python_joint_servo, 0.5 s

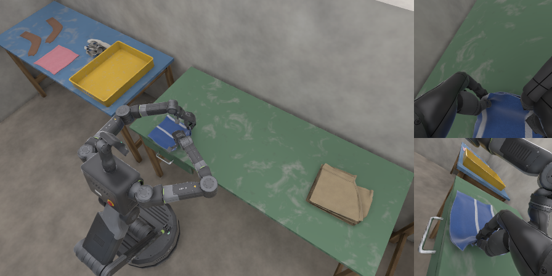R joints 98 49 -88 114 89 -42 0, 488 -56 866, 9 19 -98, 42 88 21, 0, tips 13 36 124, 22 47 125, 5 49 127, -13 47 121, -28 49 110. L joints 99 9 -81 63 83 -66 10, 624 -55 864, -12 3 -99, -70 71 11, 1, tips 19 -37 126, 23 -55 127, 9 -52 126, -13 -47 122, -28 -49 109. Torso joints 170. Base. Camera -178 -887 2458, 42 36 -83, 58 -81 -6
right.servo_j([1.711, 0.853, -1.534, 1.986, 1.545, -0.729, 0.002])
right.gripper.move(0.000)
right.move_thumb(0.013, 0.036, 0.124)
right.move_index(0.022, 0.047, 0.125)
right.move_middle(0.005, 0.049, 0.127)
right.move_ring(-0.013, 0.047, 0.121)
right.move_little(-0.028, 0.049, 0.110)
left.servo_j([1.725, 0.155, -1.415, 1.098, 1.451, -1.149, 0.175])
left.gripper.move(0.001)
left.move_thumb(0.019, -0.037, 0.126)
left.move_index(0.023, -0.055, 0.127)
left.move_middle(0.009, -0.052, 0.126)
left.move_ring(-0.013, -0.047, 0.122)
left.move_little(-0.028, -0.049, 0.109)
torso.move(0.170)
base.move(0.000, 0.000, 0.000)

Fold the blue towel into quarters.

right.servo_j([1.733, 0.823, -1.527, 1.984, 1.542, -0.753, 0.042])
right.move_thumb(0.020, 0.077, 0.101)
right.move_index(0.017, 0.025, 0.112)
right.move_middle(0.005, 0.035, 0.118)
right.move_ring(-0.012, 0.047, 0.121)
left.servo_j([1.731, 0.183, -1.408, 1.125, 1.454, -1.158, 0.173])
left.gripper.move(0.000)
left.move_thumb(0.021, -0.082, 0.100)
left.move_index(0.018, -0.027, 0.113)
left.move_middle(0.005, -0.039, 0.120)
left.move_ring(-0.013, -0.048, 0.122)
left.move_little(-0.027, -0.049, 0.109)
